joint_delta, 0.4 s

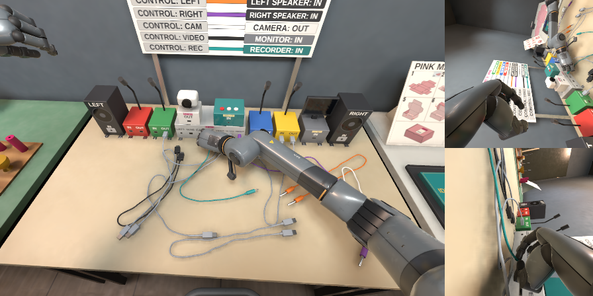R joints 35 27 -45 79 -140 20 133, 643 49 28, 74 2 -67, 18 96 23, 0, tips 16 39 107, 24 51 109, 6 45 64, -13 42 57. L joints 18 60 29 109 98 -78 -67, 571 393 401, 74 -5 -67, -17 95 -26, 11, tips 16 -27 124, 25 -65 125, 6 -43 75, -13 -40 67. Torso joints 630. Base. Head 0 50. Camera 127 0 600, 64 0 -77, 0 -100 0

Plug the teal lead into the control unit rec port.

R498500507511496510501500t503507496i499496494m500499504r500499504 L466486489519498488484501t500500500i500500500m500500500r500500499
